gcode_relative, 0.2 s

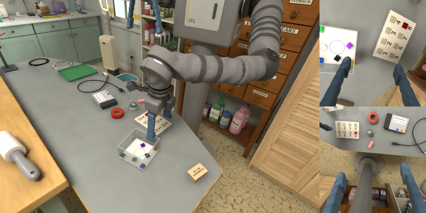R 400 -115 332, 0 0 -100, 8 -100 0, 124. L 591 98 73, -17 -8 -98, -98 -6 18, 100. Camera 977 344 495, -67 -44 -60, -56 83 3

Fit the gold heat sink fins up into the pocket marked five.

T2 G91 G1 X-2.5 Y1.5 Z-19.2
